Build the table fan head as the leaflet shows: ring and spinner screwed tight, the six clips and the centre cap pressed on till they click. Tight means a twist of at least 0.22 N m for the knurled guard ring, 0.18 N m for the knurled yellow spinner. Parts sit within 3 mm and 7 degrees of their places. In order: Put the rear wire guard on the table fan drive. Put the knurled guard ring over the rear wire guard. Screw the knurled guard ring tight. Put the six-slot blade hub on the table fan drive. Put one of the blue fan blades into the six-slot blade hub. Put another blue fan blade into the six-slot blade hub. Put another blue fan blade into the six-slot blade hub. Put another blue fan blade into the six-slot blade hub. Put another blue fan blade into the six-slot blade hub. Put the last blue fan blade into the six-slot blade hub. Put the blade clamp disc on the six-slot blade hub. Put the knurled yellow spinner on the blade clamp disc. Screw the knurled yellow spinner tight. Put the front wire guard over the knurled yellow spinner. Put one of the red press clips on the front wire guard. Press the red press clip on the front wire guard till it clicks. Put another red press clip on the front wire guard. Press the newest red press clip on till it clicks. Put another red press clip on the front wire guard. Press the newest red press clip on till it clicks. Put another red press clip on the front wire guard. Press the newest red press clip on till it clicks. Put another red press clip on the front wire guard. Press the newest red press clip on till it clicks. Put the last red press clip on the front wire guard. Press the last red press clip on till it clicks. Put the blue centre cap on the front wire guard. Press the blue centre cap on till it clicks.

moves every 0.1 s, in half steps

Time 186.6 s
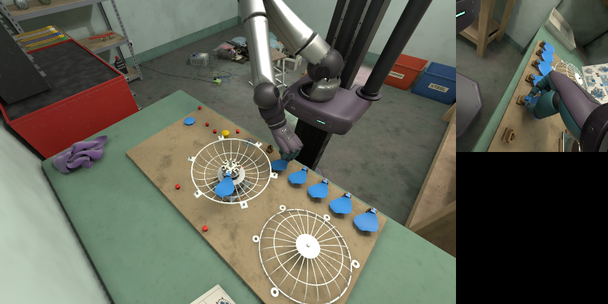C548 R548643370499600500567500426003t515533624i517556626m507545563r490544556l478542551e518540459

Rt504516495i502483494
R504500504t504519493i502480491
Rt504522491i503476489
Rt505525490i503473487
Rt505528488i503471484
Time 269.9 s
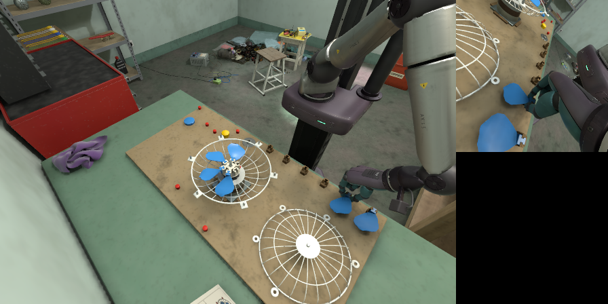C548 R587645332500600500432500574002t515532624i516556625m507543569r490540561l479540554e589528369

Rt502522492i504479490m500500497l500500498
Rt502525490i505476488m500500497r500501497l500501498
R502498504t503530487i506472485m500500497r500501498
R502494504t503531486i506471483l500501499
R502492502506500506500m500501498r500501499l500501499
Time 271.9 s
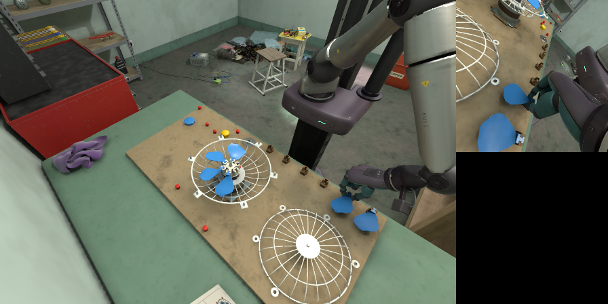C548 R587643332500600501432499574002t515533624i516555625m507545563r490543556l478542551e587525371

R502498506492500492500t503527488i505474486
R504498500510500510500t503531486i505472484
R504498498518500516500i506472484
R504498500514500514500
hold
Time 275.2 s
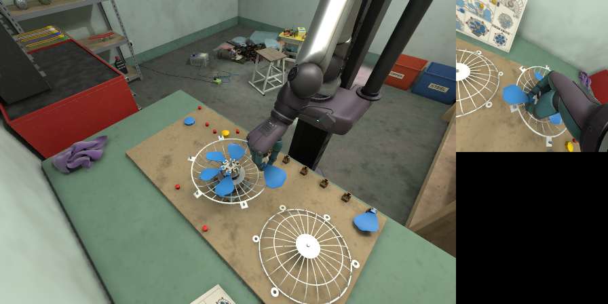C548 R522614340506600494414502450004t515532624i516557625m507545563r490543556l478542551e573504416

R410504513496468502500
R420502513498474500500
R436500511498484500500t500506499i501493498
R454500507498490500500t500503500i501496499m500499501r500500501l501500501
R476500506m500499503r500499502
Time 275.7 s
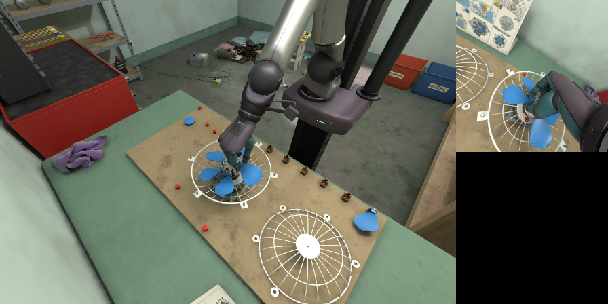C548 R504615341508600494425501433004t515532624i516557625m507545563r490543557l478542551e559506419

R490500504l501499502
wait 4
Rm500500501r500500501l500500501
hold
hold
R502504502494500496500
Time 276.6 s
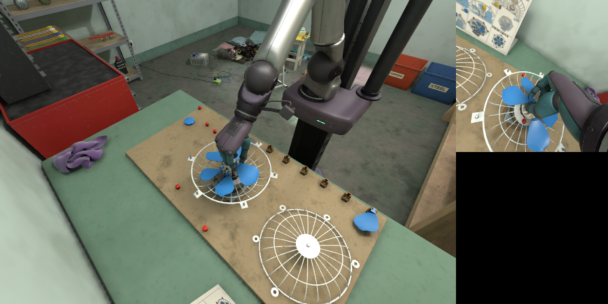C548 R503615342507599493426501433004t515531624i516557625m507544566r490542559l478541554e558507420

R502508504488500492500
R500512506482500486500
R498510506480500484500
R498508506482498486500
R500506504484498490500
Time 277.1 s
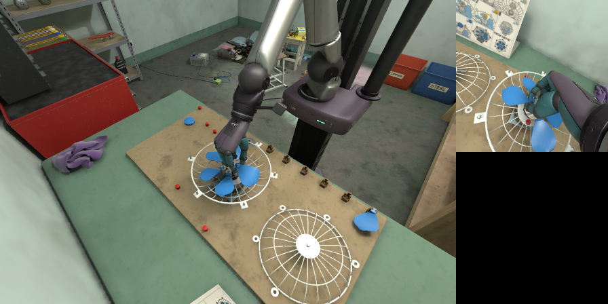C548 R503618342516597483426500432004t515531624i516557625m507544566r490542559l478541554e549509427

hold
R502502502
R502504502
R500510502
R500514502
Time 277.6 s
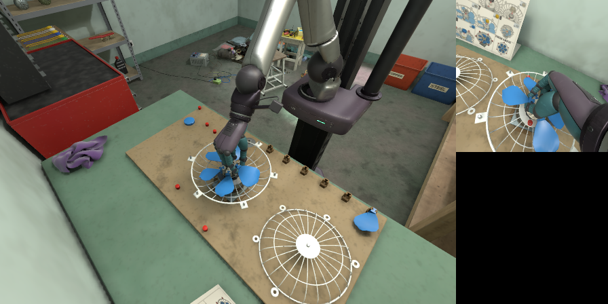C548 R503619342518596479427499432004t515531624i516557625m507544566r490542559l478541554e545511430

R500514502
hold
R502504502
hold
hold
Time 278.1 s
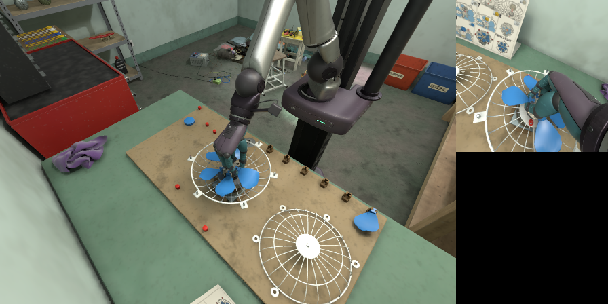C548 R503621342518596479427499432004t515531624i516557625m507544566r490542559l478541554e544512430

hold
hold
hold
R500506502
R500514502
R500520502
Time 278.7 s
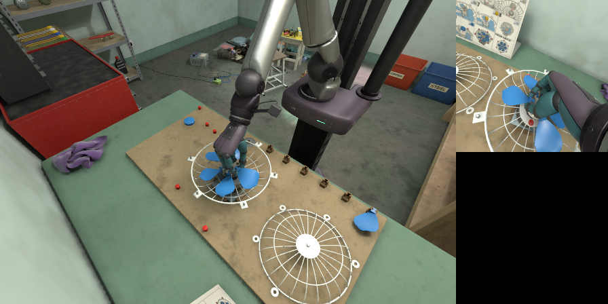C548 R503622342518596479427499432004t515531624i516557625m507544566r490542559l478541554e543512429

R500520500
hold
hold
Rt501506498i500495498
R504502502t501507498i500494498m500500499r500500499l500500499
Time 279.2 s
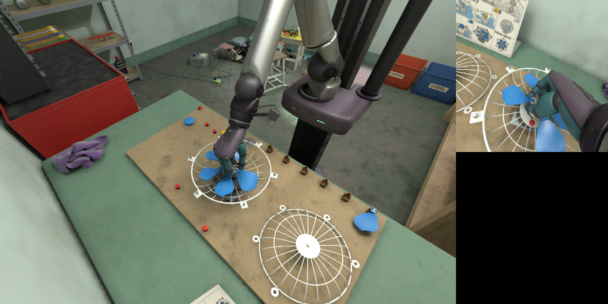C548 R503624341518596479427499432004t515531624i516557625m507544566r490542559l478541554e541513428

Rt501508498i501493498m500500498l500501498
Rt501509497i501492497r500501498
Rt501504499i501496499r500500499
R504498502t500499500i500501500m500500501r500500501l500499501
Rt500498500i500502500
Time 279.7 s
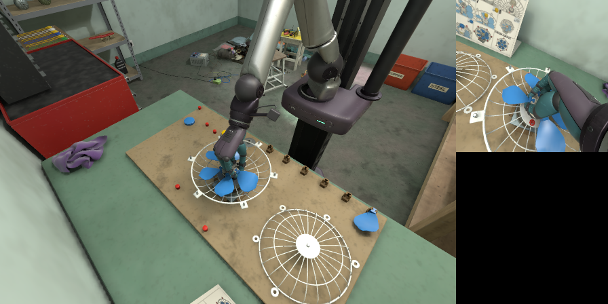C548 R503624342518596479427499432004t516532624i516557625m507545565r490543557l478542552e541513428

Rt500496500i499504500
R502490500
R502476500t500498500
R502462500t500501500
R500456502i500503500m500499503r500500502l501500502
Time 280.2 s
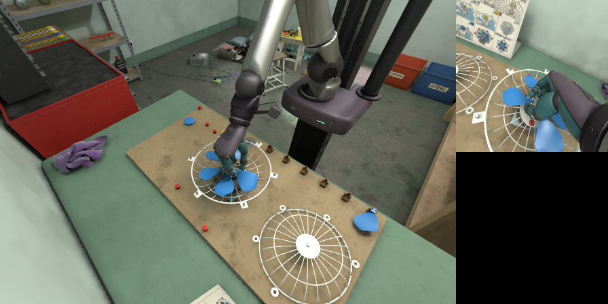C548 R503621341518596479427499432010t516528624i515561625m507545566r490543559l478540553e543512429

R500462502i500504500m500499505l500500503
Rt499500500m500501504r500497504l500500503
Rm499501503r500498504
Rm499500502r500500502l501500502
Rm500500502r500500502
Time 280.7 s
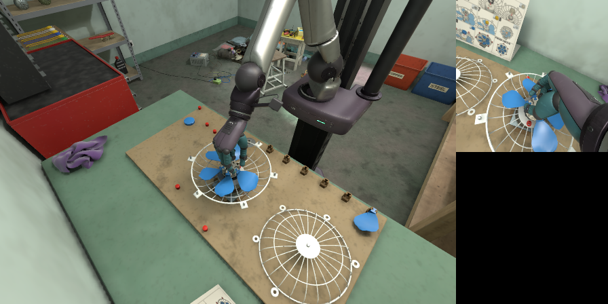C548 R503617341518596479427499432011t515529624i516565625m506544572r490541563l478540557e546511431

Rm500500502r500500502
Rm500500502l500499501
Rr500500502
Rm500499501
Rl501500501
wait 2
R522496496500506500500t500497500i499503500
R540494493502510500500
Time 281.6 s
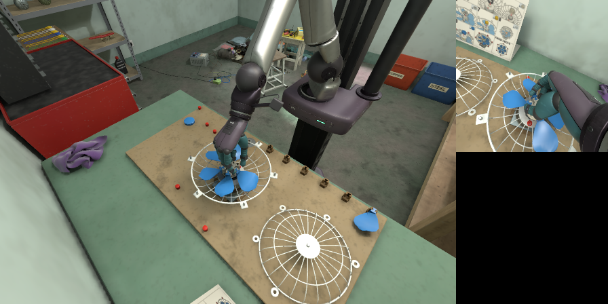C548 R503617341518596479426499433011t515528624i515565625m506543574r490541566l479540559e546510430

R552494491502512502500t500497500
R548496491502512502500
R542496493502514502500i500501500
R540496493502514502500
R538494493502512502500
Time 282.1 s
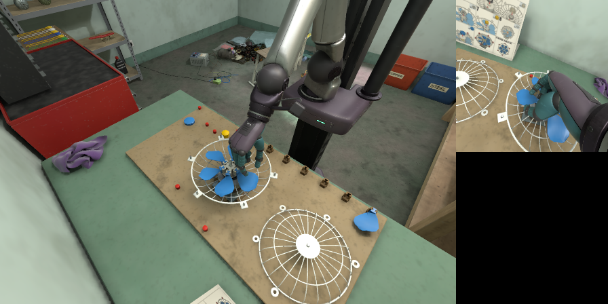C548 R514616339515597479420500440015t515525624i515568625m506543574r490541566l479540559e561506422

R540496495502512502500
R538496495502512502500
R538498495502514500500
R534496493502514500500e552498479
R532498495502514500500
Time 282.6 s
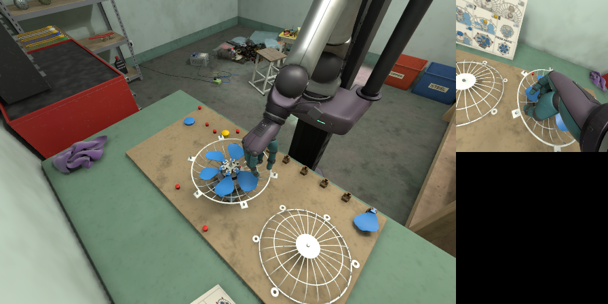C548 R521616337513597479414500448015t515525624i515568625m506543574r490541566l479540559e573504415

R530498494502512502500
R532498495502514502500
R532498495502514502500
R532498495502514502500
R532498495502514502500
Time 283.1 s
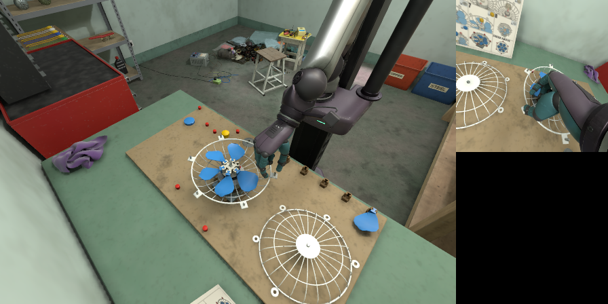C548 R527616336509597480410500457015t515525624i515568625m506543574r490541566l479540559e583504412

R530498494502514500500
R530498494502514500500
R548498491504522500500
R574498483506536502500
R602498476508550502500e566512475
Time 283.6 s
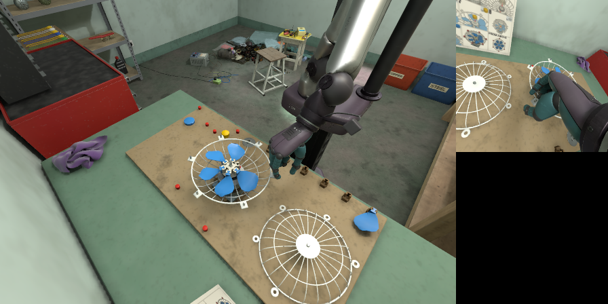C548 R537616333506598481404500472015t515525624i515568625m506543574r490541566l479540559e590505411

R618498472510560502500
R626498470512566502500
R630502472512570500500
R630510472514570498500
R628522472514570494500
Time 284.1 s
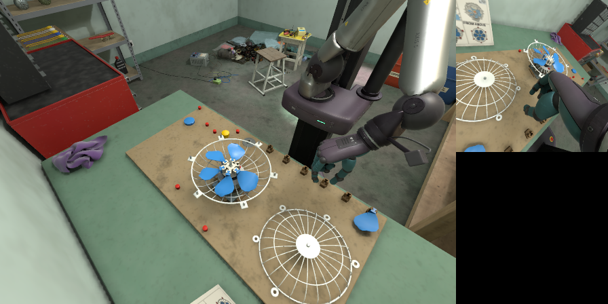C548 R560616328497599487401499515015t515525624i515568625m506543574r490541566l479540559e605510401

R626538472514570492500
R626558470512570492500
R622574472510566492500
R616582474510560492500
R602582478508550490500
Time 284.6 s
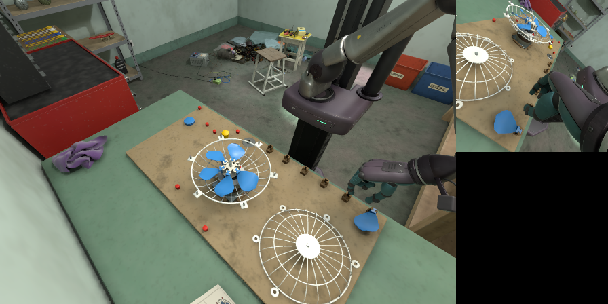C548 R588628322496600497422499562015t515525624i515568625m506543574r490541566l479540559e619526383

R586572481506540492500
R570560485504528492500
R550544489502518494500
R534530493
hold
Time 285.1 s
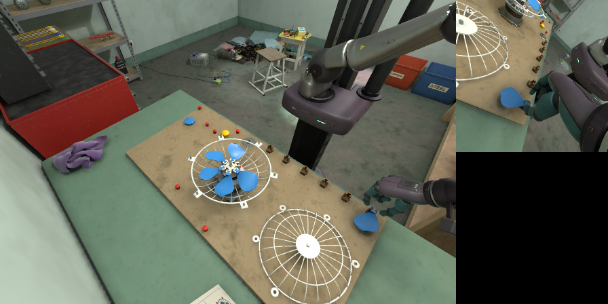C548 R601639319500600500433500574015t515525624i515568625m506543574r490541566l479540559e624537373

R508506500
hold
hold
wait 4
R498510502500498500500
R498522502
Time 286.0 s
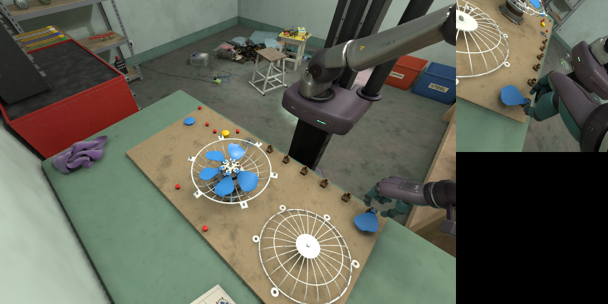C548 R601640319500600500433500574015t515525624i515568625m506543574r490541566l479540559e624538372

R498532504
R498530504
hold
hold
R500502502
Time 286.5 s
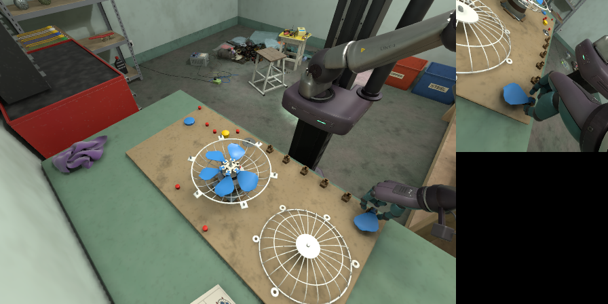C548 R601645319500600500433500574015t515525624i515568625m506543574r490541566l479540559e625540371

R500500502
hold
hold
Rt500505500i500495500
hold
Ri500494500
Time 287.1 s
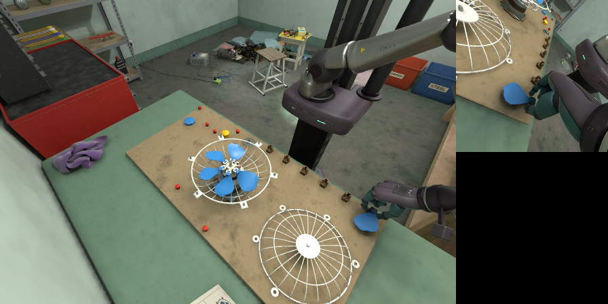C548 R601645319500600500433500574009t515529624i515564626m506543574r490541566l479540559e625541371

Rt500504500i500494500
Ri501494500
Rt500499500i501494500
Rt500501500i500497500
Rt501510497i502490496m500500499r500500498l500500499
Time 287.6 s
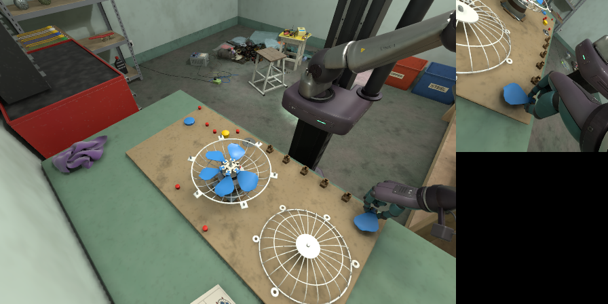C548 R601645319500600500433500574005t515530624i516558626m506543574r490541566l479540559e625541371

Rt502517495i503484493m500500497r500500497l500500497
Rt501516495
Rm500500497r500500497l501500497
Rm500500497r500500497
Rm500500497r500500497l500501498
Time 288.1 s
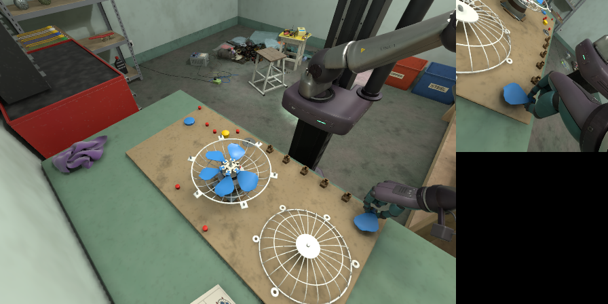C548 R601645319500600500433500574002t516532624i517556625m506544569r490540562l479540555e625541371

Rm500500497r500500497l500500498
hold
Rm500500497r500500497l500501498
hold
R500496502m500500497r500501498l500501498
R502492502500500502500
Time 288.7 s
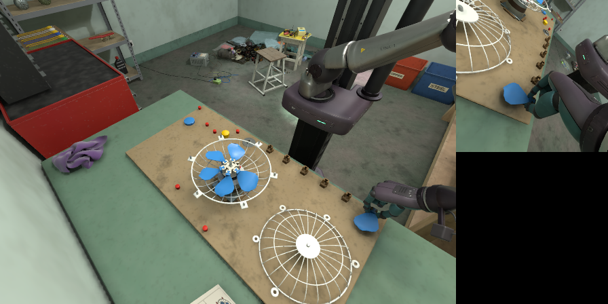C548 R601645319500600500433500574003t516532624i517556625m506544565r491541557l479541552e625541371

R502490500508500510500
R504488498516498518500t502517495i502485494m500501499r499501499l500501499
R502490498516498516500t502520493i503482492
R502490500506500506500t502523491i503478490m500501499r499501499
R496492506484500484500t502525490i502475488r500501499
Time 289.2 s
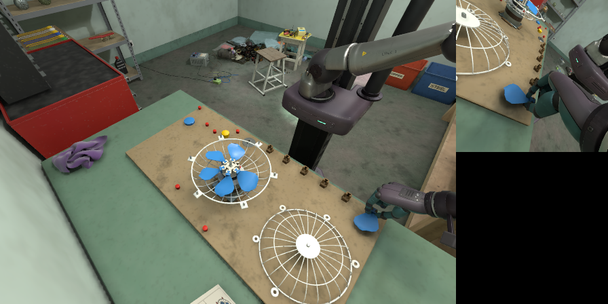C548 R601644318492599507433490573000t514534624i520553624m506545563r490542556l478542551e627545369

R496492512467500465500t503528488i500474486
R500494516467500465500t507531485i503474485
R504494512482500482500t508533485i504476486r500501500
R510496504512500510500t508532485
R512496498534500531500
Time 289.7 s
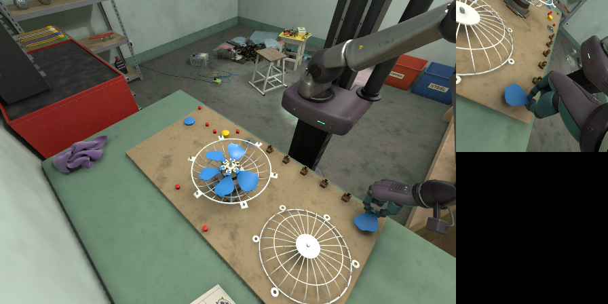C548 R600644318502600497432504573000t511533624i518552624m506545563r490543556l478542551e623537373

R512496500532500531500
R508496504516500516500
R504494512488500486500
R500494518469500465500
R502494518469502465500
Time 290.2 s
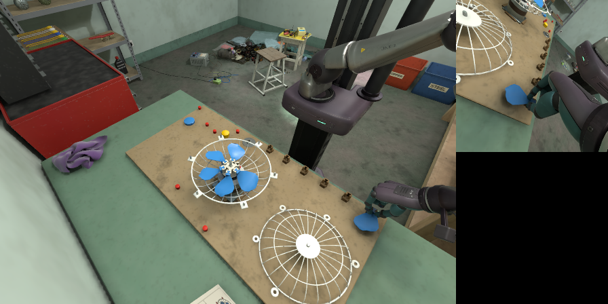C548 R600644318502600497432503573000t511534623i518552624m506545563r490543556l478542551e625540371

R504494514482502482500
R510496506512502510500
R512496500532500531500
R512496500532500531500
R508494504516500514500
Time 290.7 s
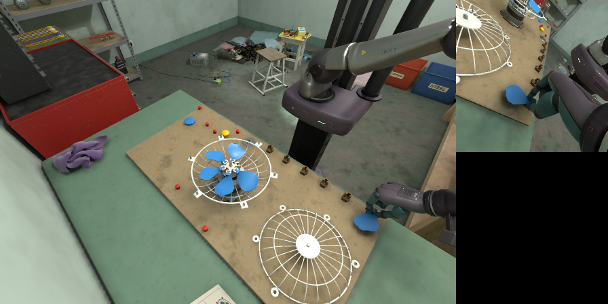C548 R600644318494600505432492573000t511535623i518552624m506545563r490543556l478542551e626544369

R504494512488502486500
R500494518469500465500
R502494518469502465500
R504496514482500482500
R510496506512502510500
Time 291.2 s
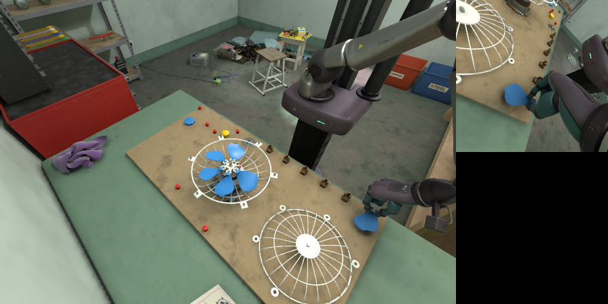C548 R600644318506600493432510573000t511533624i518552624m506545563r490543556l478542551e622535374

R512496500532500531500
R512496500532500531500
R508494504518500516500
R504494512488502486500
R500494518469502465500
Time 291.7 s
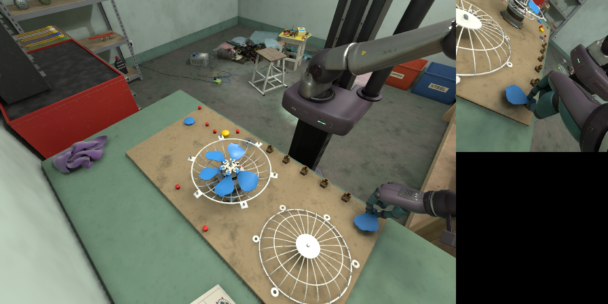C548 R600644318496600503432495573000t511535623i518552624m506545563r490543556l478542551e626544369

R502494518467502465500
R504494514482500482500
R510496506512500510500
R512496500534500531500
R512496500534500531500
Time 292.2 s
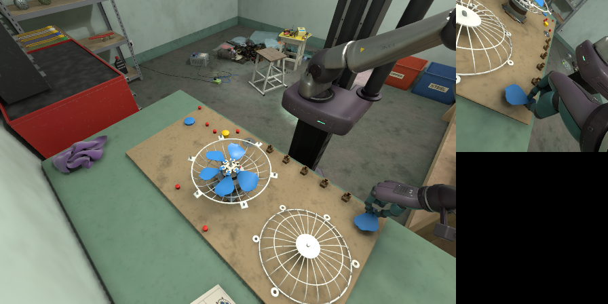C548 R600644318497600503432496573000t511534623i518552624m506545563r490543556l478542551e624540371

R508494504518502516500
R504494512488502488500
R500494518467502465500
R502494518467500465500
R504494514482500480500
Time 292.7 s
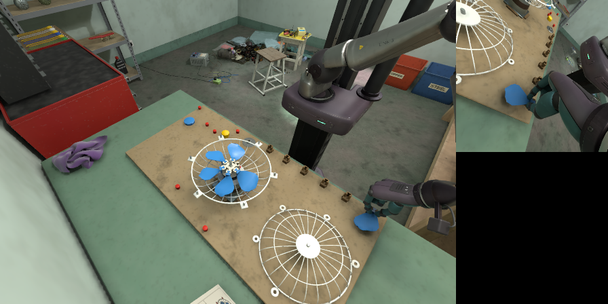C548 R600644318506600493432509573000t511534623i518552624m506545563r490543556l478542551e623536373

R510496506512500510500
R512496500534500531500
R512496500533502533500
R508494504518502516500
R504494512488502488500
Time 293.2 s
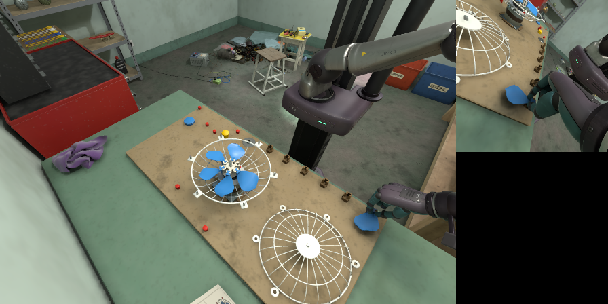C548 R600644317492599507432489573000t511535623i518553624m506545563r490543556l478542551e626545368

R500494518467500465500i504474485
R500494518467500465500
R504494514480500480500
R508496508502502500500
R510496504516502514500
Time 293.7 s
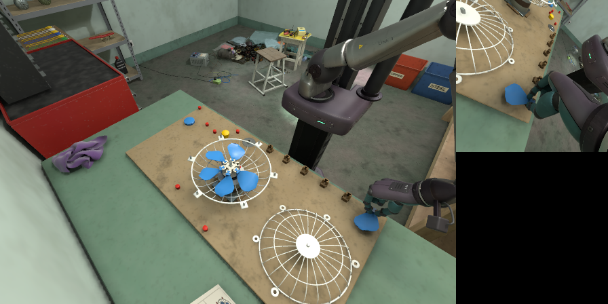C548 R600643318505600494432508573000t511534623i518553624m506545563r490543556l478542551e622535374

R508496506516502514500
R508496506510500508500
hold
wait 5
Rt504516495i501486494
Rt500499500i500501500
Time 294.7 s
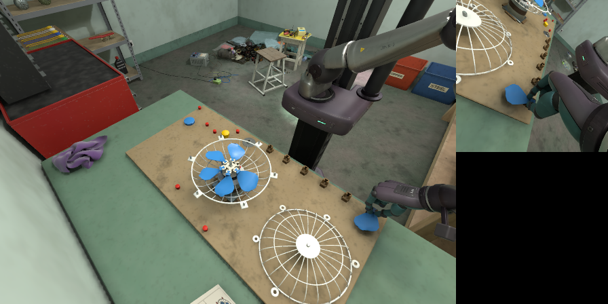C548 R600643318500600499432500573000t511535623i518553624m506545563r490543556l478542551e624539371

Rt500498500i500502500
Rt500496500i500504500
Rt501491500i498513500m500499503r500499502l500499501
R504496510t503490501i497516501m500499507r500500504l501497503
Rt503495501i496518501m500498507r500499505l500499504
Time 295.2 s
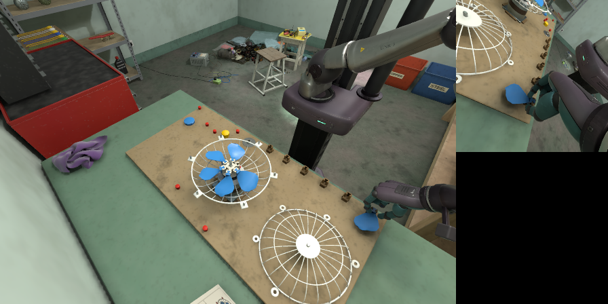C548 R601643317500600499432501573008t512528623i518557624m506544565r490543557l478541551e624539371

Ri497510501m500500506r500497505l500499503
Rt501501500i499500500m500500505r500497504l500499506
Rt501501500m500500502r500498503
R498492502i500496500m500500502r500500502
R500476502r500500502
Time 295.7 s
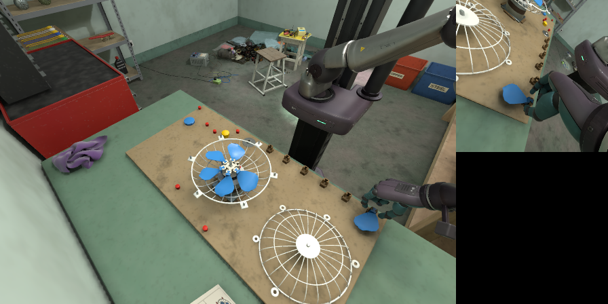C548 R601643319500600500432500573016t515525624i515569625m506543573r490540564l478539559e624539372

R500470502
R500476502r500501501
hold
hold
hold
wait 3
